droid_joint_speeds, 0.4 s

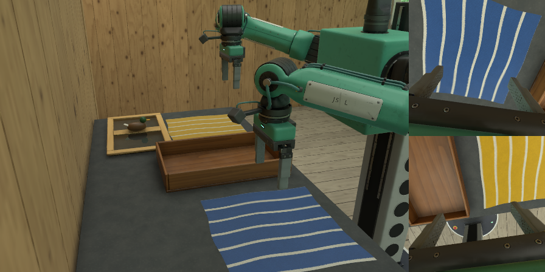R joints 109 40 -88 115 -71 96 -104, 480 -139 235, 0 0 -100, 0 -100 0, 110. L joints 94 62 -85 108 95 -98 47, 545 343 152, 0 0 -100, 0 -100 0, 110. Torso joints 532. Base. Camera 852 972 522, -22 -89 -39, -97 25 -2

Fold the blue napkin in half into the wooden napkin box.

[0.00, 0.00, 0.00, 0.00, 0.00, 0.00, 0.00, 0.00, 0.00, 0.00, 0.00, 0.00, 0.00, 0.00, 0.00, 0.00, 0.000, -0.005, 0.067, 0.020]
